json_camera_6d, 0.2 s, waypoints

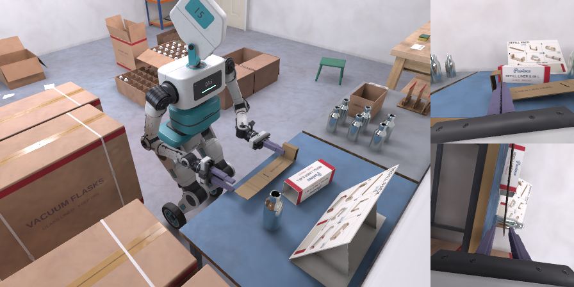R 71 182 1264, 76 39 -52, 3 -82 -57, 36. L 337 39 1443, 75 40 -53, -66 38 -65, 2. Base. Camera 968, -2 -79 -61
{"right": {"position": [0.071, 0.182, 1.264], "rotation": [0.652, -0.414, 0.635, 0.030, -0.823, -0.568], "gripper": 0.036}, "left": {"position": [0.337, 0.039, 1.443], "rotation": [0.057, -0.837, -0.544, -0.663, 0.376, -0.648], "gripper": 0.002}, "base": [0.000, 0.000, 0.000]}

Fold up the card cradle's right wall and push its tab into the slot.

{"right": {"position": [0.070, 0.184, 1.264], "rotation": [0.662, -0.395, 0.637, 0.042, -0.829, -0.557], "gripper": 0.036}, "left": {"position": [0.338, 0.039, 1.443], "rotation": [0.056, -0.837, -0.544, -0.663, 0.376, -0.647], "gripper": 0.000}, "base": [0.000, 0.000, 0.000]}
